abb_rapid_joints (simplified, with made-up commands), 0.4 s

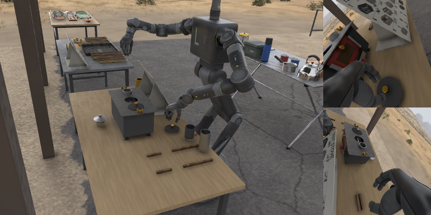R joints 42 68 -30 103 90 -72 -22, 449 -341 342, 0 0 -100, 71 71 0, 34, tips 15 22 124, 24 71 125, 6 72 125, -10 40 66, -21 39 60. L joints 41 63 -84 108 66 -27 -17, 337 207 73, 0 0 -100, -49 87 0, 34, tips 15 -22 125, 24 -71 126, 6 -71 125, -10 -41 66, -22 -39 59. Torso joints 380. Base. Camera 1004 1483 883, -37 -81 -45, -92 40 4
T_ROB_R: MoveAbsJ [41.9,68.0,-29.7,102.6,90.0,-72.4,-21.7], v10, fine, tool0;
T_ROB_R: g_MoveTo 34.2;
T_ROB_R: Set_thumb [14.6,22.4,123.9];
T_ROB_R: Set_index [24.1,71.5,125.1];
T_ROB_R: Set_middle [6.2,71.7,125.2];
T_ROB_R: Set_ring [-10.2,39.9,66.1];
T_ROB_R: Set_little [-21.3,39.0,59.6];
T_ROB_L: MoveAbsJ [41.5,62.5,-83.6,107.7,66.0,-26.6,-16.7], v10, fine, tool0;
T_ROB_L: g_MoveTo 33.8;
T_ROB_L: Set_thumb [15.0,-22.4,124.6];
T_ROB_L: Set_index [23.7,-71.3,125.6];
T_ROB_L: Set_middle [6.0,-71.0,125.0];
T_ROB_L: Set_ring [-9.7,-40.5,65.7];
T_ROB_L: Set_little [-21.6,-39.5,59.4];
Set_torso [380.2];
Set_base [0.0,0.0,0.0];

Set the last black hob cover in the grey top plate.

T_ROB_R: MoveAbsJ [41.7,68.0,-29.8,102.5,89.9,-72.2,-21.8], v10, fine, tool0;
T_ROB_R: g_MoveTo 34.0;
T_ROB_R: Set_thumb [14.8,22.5,123.9];
T_ROB_R: Set_index [24.1,71.4,125.1];
T_ROB_R: Set_middle [6.2,71.6,125.2];
T_ROB_R: Set_ring [-10.3,39.9,65.9];
T_ROB_R: Set_little [-21.0,39.0,59.7];
T_ROB_L: MoveAbsJ [42.2,60.8,-86.2,104.7,66.9,-24.8,-17.6], v40, fine, tool0;
T_ROB_L: g_MoveTo 33.7;
T_ROB_L: Set_thumb [15.2,-22.2,124.6];
T_ROB_L: Set_index [23.6,-70.8,125.6];
T_ROB_L: Set_ring [-9.7,-40.6,65.8];
T_ROB_L: Set_little [-21.3,-39.3,58.7];
Set_torso [381.6];
Set_base [0.2,0.1,0.0];
